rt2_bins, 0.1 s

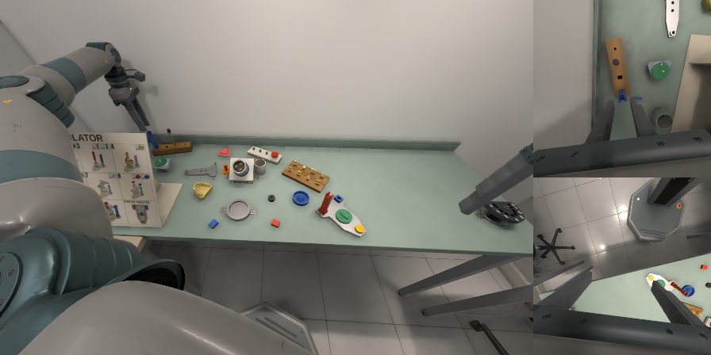R 440 -280 299, 0 0 -100, 0 100 0, 128. L 526 816 150, 0 -1 -100, -81 -59 0, 34. Base. Head 25 47. Camera 126 36 563, 62 29 -73, 43 -90 0

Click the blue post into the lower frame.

0 128 128 128 128 128 128 0 128 127 128 128 128 128 187 128 128 128 128 128
